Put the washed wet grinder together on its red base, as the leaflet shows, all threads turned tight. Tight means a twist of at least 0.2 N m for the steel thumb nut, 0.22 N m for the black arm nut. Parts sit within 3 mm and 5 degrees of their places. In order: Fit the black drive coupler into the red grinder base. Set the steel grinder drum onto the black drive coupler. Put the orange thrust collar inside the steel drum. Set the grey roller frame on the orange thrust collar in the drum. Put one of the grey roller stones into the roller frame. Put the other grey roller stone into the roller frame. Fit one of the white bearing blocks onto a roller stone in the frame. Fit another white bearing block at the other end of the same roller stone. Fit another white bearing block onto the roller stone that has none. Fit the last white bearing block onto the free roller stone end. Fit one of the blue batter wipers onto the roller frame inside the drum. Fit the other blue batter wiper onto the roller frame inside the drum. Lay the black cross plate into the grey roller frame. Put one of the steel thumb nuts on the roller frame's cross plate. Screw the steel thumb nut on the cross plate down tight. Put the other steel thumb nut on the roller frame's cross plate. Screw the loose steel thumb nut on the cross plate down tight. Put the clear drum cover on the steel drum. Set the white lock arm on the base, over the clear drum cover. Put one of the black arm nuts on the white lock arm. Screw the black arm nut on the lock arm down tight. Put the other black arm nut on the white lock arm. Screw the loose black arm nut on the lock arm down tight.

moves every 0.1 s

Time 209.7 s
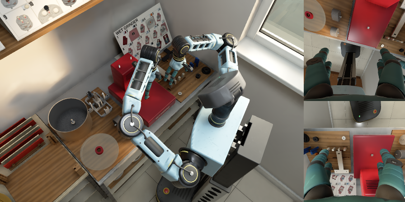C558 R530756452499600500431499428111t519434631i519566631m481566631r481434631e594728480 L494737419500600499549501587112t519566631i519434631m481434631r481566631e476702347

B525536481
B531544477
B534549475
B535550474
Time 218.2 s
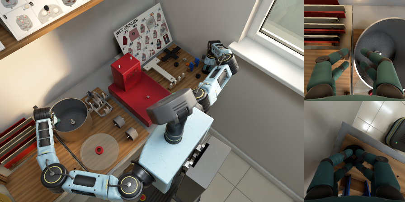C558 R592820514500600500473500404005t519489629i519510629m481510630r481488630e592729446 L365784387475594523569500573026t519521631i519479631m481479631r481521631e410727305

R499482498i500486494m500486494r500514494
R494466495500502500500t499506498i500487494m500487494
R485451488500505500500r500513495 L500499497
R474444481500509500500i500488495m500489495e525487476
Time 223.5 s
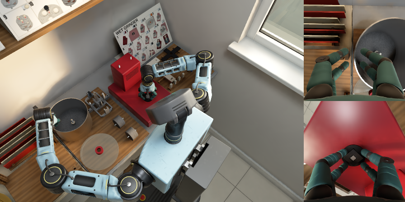C558 R491803447501600500400501495030t519477631i519523631m481523631r481476631e566736457 L364784387475594523569500573026t519521631i519479631m481479631r481521631e410727304

hold
R501499499
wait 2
R498486498
R493473497501498501500i500499500m500498500
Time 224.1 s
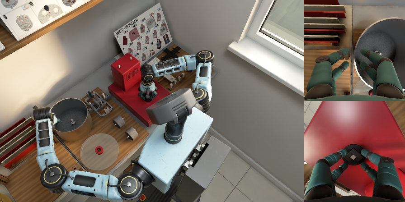C558 R491801447500600500400500495030t519477631i519523631m481523631r481476631e566736457 L364784387475594523569500573026t519521631i519479631m481479631r481521631e410727304

R475466493502493502500i500499500m500499500r500501500
R456467488504489503500m500498500
R439471484505485504500t500504499i500494498m500494498r500506499
R431473481506483505500t499500500i500499500m500499500r500501500e434500502
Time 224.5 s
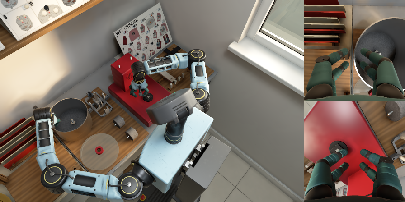C558 R476791444497600504402498482025t519478630i519520630m481519631r481479630e555736459 L364784387475594523569500573026t519521631i519479631m481479631r481521631e410727305

R429474480507482505500t500501500i500501500m500501500e432495497
R429474480507482505500
R428477480508482505500
R427481479508482506500i500499500m500499500
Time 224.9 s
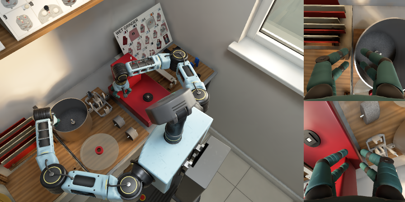C558 R454783438491599510407496464027t519478631i519522631m481521631r481478631e532734457 L364784387475594523569500573026t519521631i519479631m481479631r481521631e410727304

R426487479508482506500i500500501m500501500
R425493480509482505500
R424497480509482505500m500501500
R425499480510482505500i500499499m500499500
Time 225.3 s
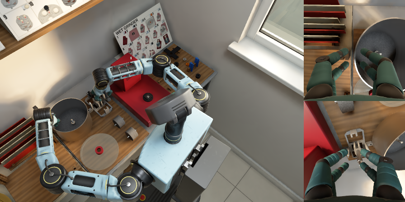C558 R425780431484597517418496443027t519478631i519522632m481522631r481478631e510732446 L364784387475594523569500573026t519521631i519479631m481479631r481521631e410727304

R428499480510482505500t500503500i500493498m500494499r500505499
R435501482509484504500t500500501i500500499m500499500r500501500
R451507487508488504500i500501500m500501500
R469512492505492503500
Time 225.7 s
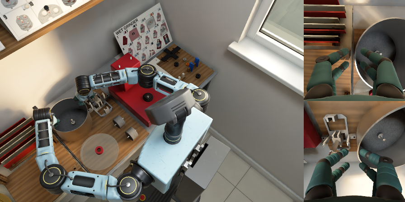C558 R403781425478595522429500429025t519479631i519520631m481520631r481480630e493731428 L364784387475594523569500573026t519521631i519479631m481479631r481521631e410727304

R486511497
R496507500502498502500
hold
hold
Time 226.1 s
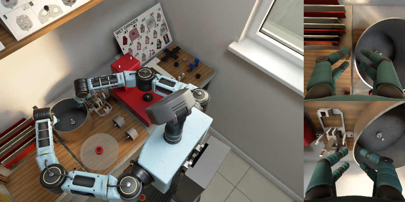C558 R401784425476594524431501428025t519479632i519520631m481521631r481480631e490732424 L364784387475594523569500573026t519521631i519479631m481479631r481521631e410727304

hold
hold
hold
hold
R503499501
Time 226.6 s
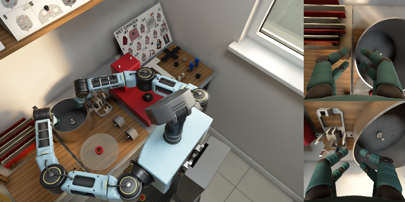C558 R401784425476594524431501428025t519479632i519520631m481521631r481480631e490732424 L364784387475594523569500573026t519521631i519479631m481479631r481521631e410727304

hold
R503499501
hold
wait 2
R502510500t500501499i500499500m500499500 L502509500t500499500i500501500m500501500r500499500
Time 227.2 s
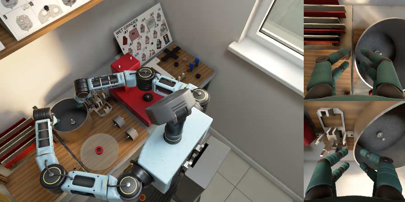C558 R401784425476594524431501428025t519479632i519520631m481521631r481480631e491732425 L364784387475594523569500573026t519521631i519479631m481479631r481521631e410727304

R502520499t500502499i500501500m500500501 L502519501
R502527499t500505499i500495499m500495499r500505499e500510496 L502527501t500496498i500506498m500506498r500493498
R502526499t499500500i500500501m500499500r500499500 L502526501t500499500i500501500m500501500r500499500
R502517500t500504499i500493499m500493498r500506499 L502518500t500496500i500505499m500505499r500495499
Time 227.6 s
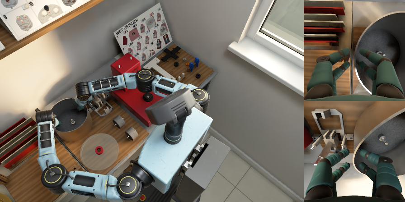C558 R401790425476594524431501428021t519482631i519519630m481519631r481481630e490735424 L364790387475594523569500573021t519519630i519482630m481482630r481518630e410730305

R503508500t500499501i500501501m500500501r500499501 Lt500494498i500509497m500509497r500491497
R503502500 Lt500501501i500499501m500499501r500501501
Rt500503501i500496501m500497501r500503501 Lt500497501i500502501m500502501r500498501
Rt500505500i500495500m500495500 L502499500500501500500r500499502
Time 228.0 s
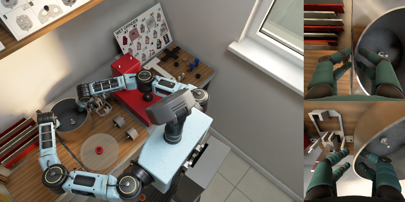C558 R401794425476594524431501428019t519482631i519518631m481517631r481482631e491736424 L364794387475594523569500573015t519517631i519485630m481485630r481515630e410731305

Rt500506500i500494500m500494500r500505500 Lt500495500i500503501m500503501r500497501
Rt500506500i500494500m500494500r500505500 Lt500495500i500504500m500504500r500496500
Rt500506500i500494500m500495500r500505500 Lt500495500i500504500m500504500r500495500
Rt500506500i500494500m500494500r500505500 Lt500499500i500505500m500505500r500495500
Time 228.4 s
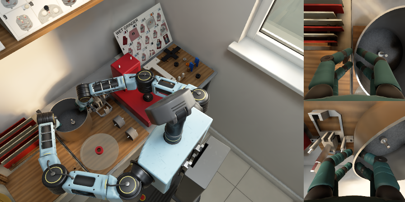C558 R401794425476594524431501428004t519490631i519510631m481510631r481488631e491736424 L364794387476594524569500572006t519511632i519489631m481489631r481511631e410731305

Rt500506500i500494500m500494500r500505500 Li500504500m500504500r500499499
Ri500499500m500499500r500505500 Li500504500m500504500r500500499
Rt500502499i500497499m500498499 Lt500498499i500501500m500501500r500497499
Rt500512493i500481490m500482490r500515492 Lt500488494i500515492m500515492r500481491
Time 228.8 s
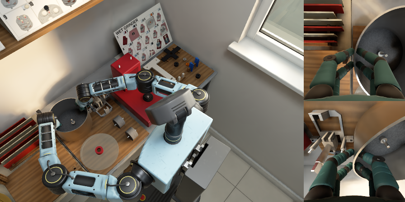C558 R401794425476594524431501428000t519493632i519509632m481509632r481492632e491736424 L364794387476594524569500572002t519511631i519493631m481493631r481511631e410731305

Rt500522487i500467478m500467479r500529481 Lt500478488i500528481m500528481r500467480
Rt500527481i500459466m500460467r500537470 L501499499t500473483i500535471m500535471r500461470
Ri500460467m500461468r500535471 Li500534472m500534472
Rr500535471
Lt500475485
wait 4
R502497499
hold
hold
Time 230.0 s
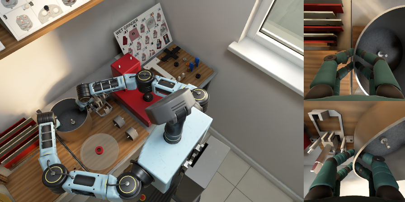C558 R401794425476594524431501427000t519495630i519507631m481506631r481494630e491736424 L364794388476594524569500572000t518508630i519496629m481496629r481508630e410731305

R503486499 L502487498
R505475499 L503476498e500488498
R512461497500500500500 L511461496
R523450494 L521452493
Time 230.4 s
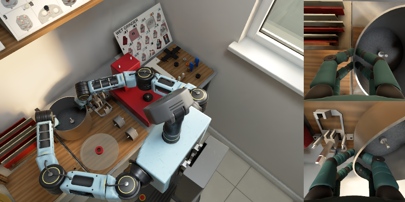C558 R402787424476594524432501427000t519495630i519507631m481506631r481495630e491733426 L365788387476594523569500572000t518508630i519496629m481496629r481508630e410728304

R534446491 L533445489
R541447489 L539445487
R546453487e522482527 L545450485e499487487
R551459485e524485526 L550458484e502485479
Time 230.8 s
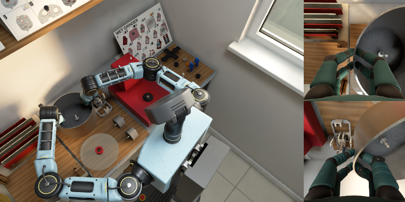C558 R413772421475594524432500427000t519495630i519507631m481506631r481495630e498727436 L376773383475594524569500572000t518508630i519496629m481496629r481508630e410721296

R557470483e527489527 L556469482e503486477
R563480482e529495527 L562479480e504487477
R567488482t499525483e531499525 L566487480e503493481
R569493484e532501522 L568492482e502496487
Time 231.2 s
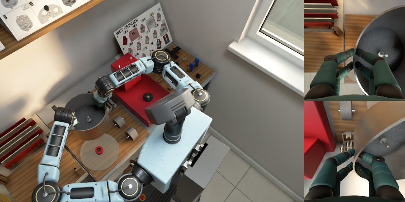C558 R435765414474594524432500427000t519495630i519507631m481506631r481495630e509725446 L398766377475594524569500572000t518508630i519496629m481496629r481508630e411718287

R570496491e536502523 L569495489e501495499
R569497500e542502524 L568497498e499494511
R568497513e551503524 L566497511e498492529
R565497525e560503523 L564496523e499489545
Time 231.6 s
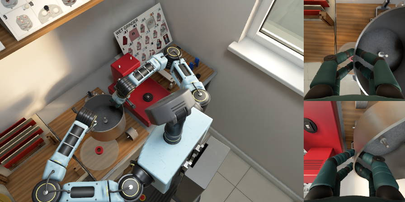C558 R457765414474594524432500427000t519495630i519507631m481507631r481495630e522726454 L420766377475594524569500572000t518508630i519496629m481496629r481508630e411716289

R560497536e569503520 L559496534e502488557
R555497544e575502515 L555496542e506490564
R552497548500501499500e579501508 L551496546e512492567
R550497549e581500500 L549496547e517494566
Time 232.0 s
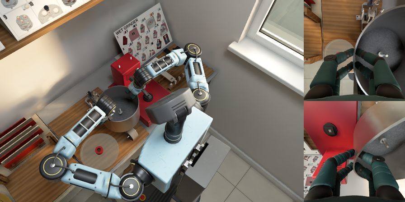C558 R475765429475594523432499427000t519495630i519507631m481507631r481495630e547727460 L438765392476594523569500572000t518508630i519496629m481496629r481508630e413713310

R549497549e581499492 L549496547e523494564
R549496549e578498484 L548496546t501476486e528496562
R548497547 L547497545e532497558
R547498545 L546498544e535498553
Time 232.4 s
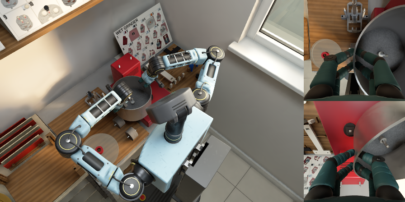C558 R491765446475594523432499427000t519495630i519507631m481507631r481495630e574726455 L454766409475594522569501572000t519508630i519496629m481496629r481508630e421711332

R545500543 L544499541
R543501540 L542501537
R538503534 L537504532
R533506529 L532506527
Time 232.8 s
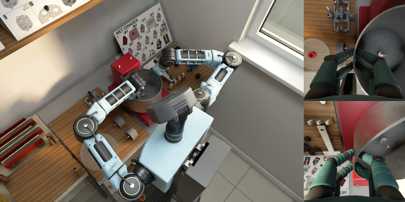C558 R505767460475594523432499427000t519495630i519507631m481507631r481495630e593725445 L468768422476594522569501572000t519508630i519496629m481496629r481508630e434712347

R526507523 L525508521
R520507517 L519507515
R512504510 L511504508
hold
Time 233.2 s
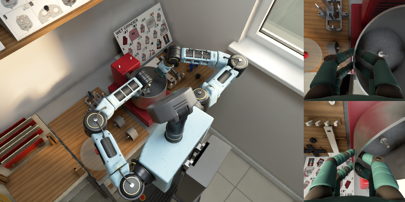C558 R511771466475594523432500427000t519495630i519507631m481507631r481495630e599724439 L474771428476594523569500572000t519508630i519496629m481496629r481508630e441714353

hold
R501496498 L500496496
hold
hold
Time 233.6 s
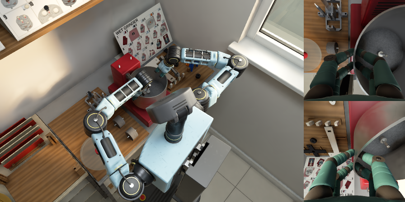C558 R511771466475594523432500427000t519495630i519507631m481507631r481495630e599724439 L474771428476594523569500572000t519508630i519496629m481496629r481508630e442714354

R501502498500501500500 L500501496500500501500
R501507497500501501500 L499506496
R501510496 L499508495
R501508497 L499507496
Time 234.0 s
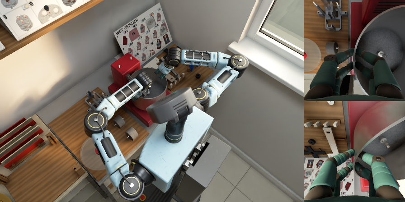C558 R511774466475594523432499427000t519495630i519507631m481507631r481495630e600723438 L474774428475594523569501572000t519508630i519496629m481496629r481508630e442715354

R501506497t500525484i500460466 L500505496
R501504498 L500504496
L500504497500500501500
R500504500
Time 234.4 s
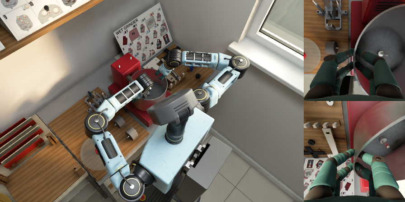C558 R511775465474594524432499427000t519495630i519507631m481507631r481495630e600723438 L475775427474594524569500572000t519508630i519496629m481496629r481508630e442716354

hold
hold
R501498499
hold
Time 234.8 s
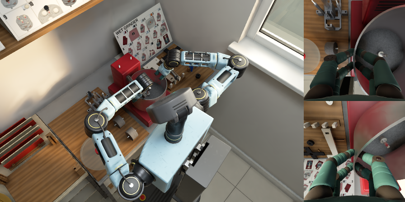C558 R511776466474594523431499427000t519495630i519507631m481507631r481495630e600723438 L474776428475594523569501572000t519508630i519496629m481496629r481508630e442716354

R501501498t499521487i500464473m500465474r500531477 L500500497t500480488i500530477m500530477r500466475
Rt500509495i500483491m500484491r500514492 Lt500491496i500514492m500514492r500484492
Rt500499500i500501500m500501500r500499500 Lt500501500i500499500m500499500r500501500
Rt500497500i500503500m500503500r500497500 Lt500503500i500497500m500497500r500503500
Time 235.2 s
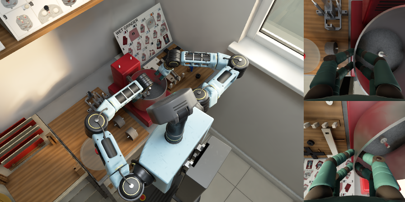C558 R511776466474594523431499427000t519494631i519509632m481509631r481493630e600723438 L474776428475594523569501572000t519510630i519494630m481494630r481510631e442716354

Rt500496500i500504500m500504500r500496500 Lt500504500i500495500m500495500r500504500
Rt500488500i500511499m500511499r500488500 L500500498t500509501i500488501m500488501r500509500
Ri500511499m500512499 Lt500510501r500510500
Ri500507500m500507500r500492501 Lt500505500r500506500
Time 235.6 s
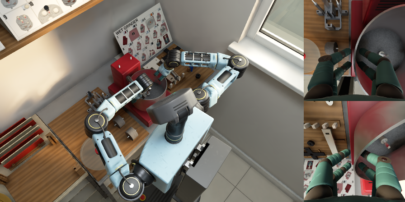C558 R511777466475594523431499428020t519483631i519519631m481519631r481483631e600723438 L474777428474594523569501572019t519519631i519484630m481484630r481518631e442716354

Ri500502500 Lt500501500m500496501
Li500498500
hold
Lm500499500
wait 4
R499499498
hold
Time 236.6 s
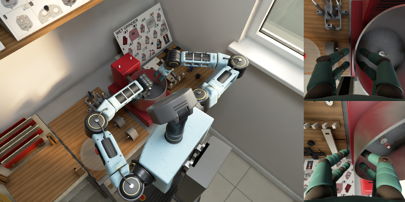C558 R511777466475594523431499428022t519481631i519519631m481520631r481481631e600723438 L474777428474594523569501572022t519519631i519481631m481481631r481519631e442716354

R499499497
hold
hold
hold
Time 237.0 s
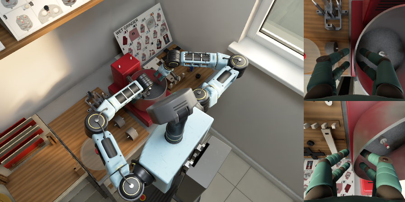C558 R510777465475594523431499428022t519481631i519519631m481520631r481481631e600723439 L474777428474594523569501572022t519519631i519481631m481481631r481519631e442716354

R500490499t500499501 L500490498t500501500i500499500
R500480499i500501500r500499500e500503501 L500480498m500499500r500501500
R500470499t500499500e498504502 L500470498
R500466498t500499500m500501500r500498500 L500466498t500501500i500499500m500498500
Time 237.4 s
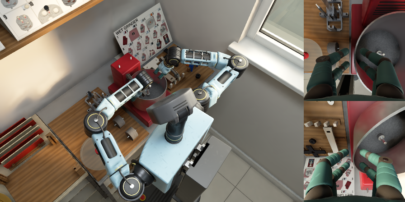C558 R510770465475594523431499428024t519480631i519520631m481520631r481480631e599724439 L474770428474594523569501572023t519520631i519480631m481480631r481520631e442714354

R500464498 L500464498m500499500
R500465498i500501500 L500464498t500501500i500499500m500499500r500501500
R500468499m500501500 L500468499
R500473499 L500474499
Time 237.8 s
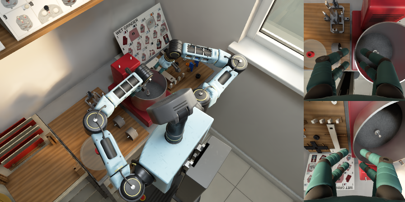C558 R510759465475594523431499428025t519480631i519521631m481521631r481479631e598724440 L474758428475594523569501572025t519521631i519480631m481479631r481521631e443709353

R500483498 L501483499
L500491498
R500497498
hold
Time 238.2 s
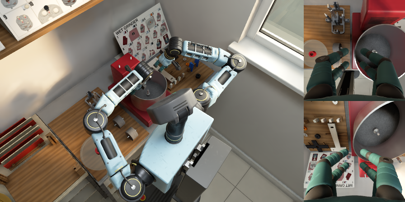C558 R510756465475594523431499428025t519480631i519521631m481521631r481479631e597724441 L474755428474594523569501572025t519521631i519479631m481479631r481521631e443707353

hold
hold
B500497500
B499489499
B498476498
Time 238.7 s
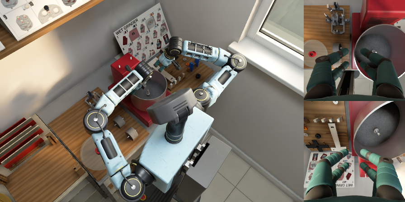C558 R511755466475594523431500428025t519480631i519521631m481521631r481479631e598724442 L474755428475594523569501572025t519521631i519479631m481479631r481521631e445707354

B497465497
B496456497
B495452496
B495451496
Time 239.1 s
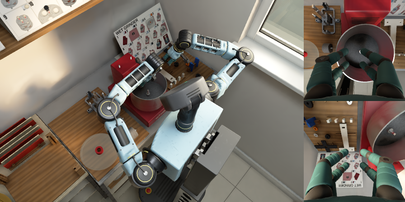C558 R525756480475594523430499428025t519480631i519521631m481521631r481479631e611724454 L488755442475594523570501572025t519521631i519479631m481479631r481521631e457707368

B496454496
B496460497
B497470497
B498482498
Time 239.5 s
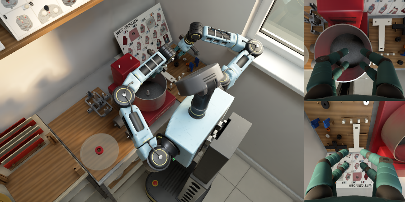C558 R537756491475594523430499429025t519480631i519521631m481521631r481479631e623724466 L500755454475594523571501571025t519521631i519479631m481479631r481521631e468707380

hold
hold
hold
hold
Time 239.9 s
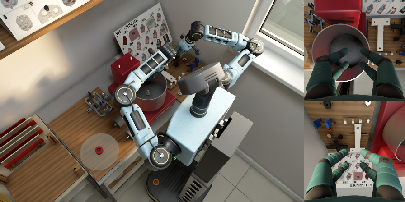C558 R538755492475594524430500429025t519480631i519521631m481521631r481479631e625724467 L501755456475594524571501571025t519521631i519479631m481479631r481521631e469707381

hold
hold
hold
hold
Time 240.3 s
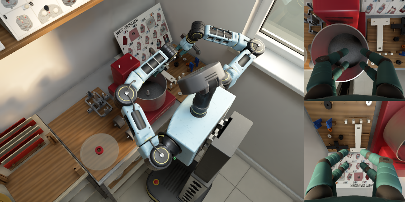C558 R539756493475594524430499429025t519480631i519521631m481521631r481479631e625724467 L502755457475594523571501571025t519521631i519479631m481479631r481521631e469707382

hold
hold
hold
hold
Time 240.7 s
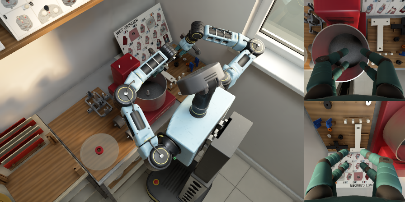C558 R539756493475594524430499429025t519480631i519521631m481521631r481479631e625724467 L501755456475594524571501571025t519521631i519479631m481479631r481521631e469707382

R506499510499495497500t500499500m500501500r500499500 L490499497503490497500
R511500522498490495500t500498500i500502500m500502500r500498500 L477499495505480494500t500501500i500499500m500499500
R518507537497483491500 L465499494508470491500
R522517546497480490500t500498500 L459500494509465490500
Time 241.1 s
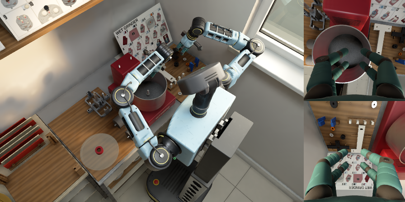C558 R541756498477595520435500424027t519478631i519522631m481522631r481478631e625724467 L497755456475594524560496580026t519521631i519479631m481479631r481521631e465708379

R523535547496479490500 L457500494509462489500
R522550544497481491500i500501500m500501500r500499500 L456500494509461489500i500499500r500501500
R520561538497483492500 L456499494509460489500
R519565535497484493500t500499500 L456499493509460489500t500501500m500499500r500501500
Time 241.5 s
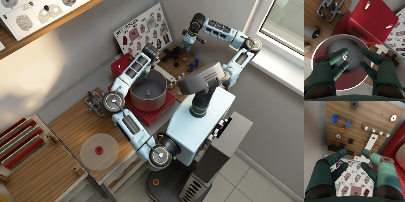C558 R548768513484598510455502411030t519477631i519523631m481523631r481477631e622724469 L483755454477595523519481596028t519522631i519478631m481478631r481521631e457709373

R517565532497485494500 L456499493509460489500
R516564530498486495500 L456500493508461489500r500501500
R513560523499489496500 L456501494508461489500
R510556516500492497500 L456503493508460490500
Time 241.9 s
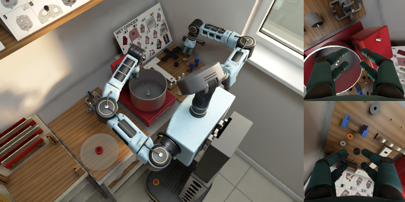C558 R554791525489599503471500404031t519476631i519524631m481524631r481476631e617727473 L467755452479595523470471591029t519523631i519478631m481477631r481522631e451711367

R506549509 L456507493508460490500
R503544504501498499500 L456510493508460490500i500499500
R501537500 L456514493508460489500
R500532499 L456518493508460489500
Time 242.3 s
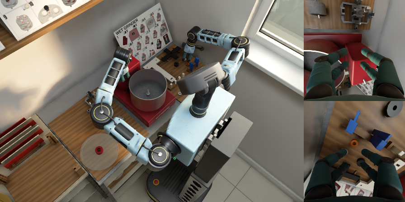C558 R556809528491600502477499403031t519476631i519524631m481524631r481476631e613730476 L450759451481596522425471559029t519523631i519477631m481477631r481523631e447715363

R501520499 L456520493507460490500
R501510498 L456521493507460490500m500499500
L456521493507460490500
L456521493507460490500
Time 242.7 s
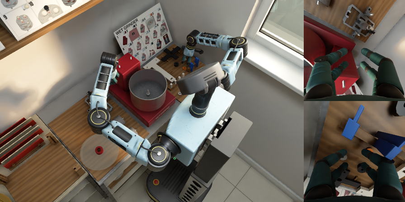C558 R556815528491600502477500403031t519476631i519524631m481524631r481476631e612731477 L435766449483596522403479515030t519523631i519477631m481477631r481523631e445720360

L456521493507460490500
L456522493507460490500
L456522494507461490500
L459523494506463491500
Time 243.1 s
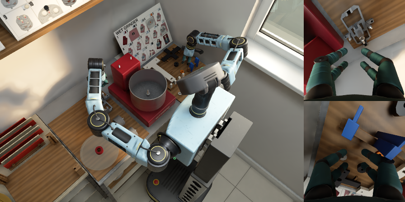C558 R556815528491600502477500403031t519476631i519524631m481524631r481476631e612731477 L420774447485597521406492467030t519523631i519477631m481476631r481523631e444724360

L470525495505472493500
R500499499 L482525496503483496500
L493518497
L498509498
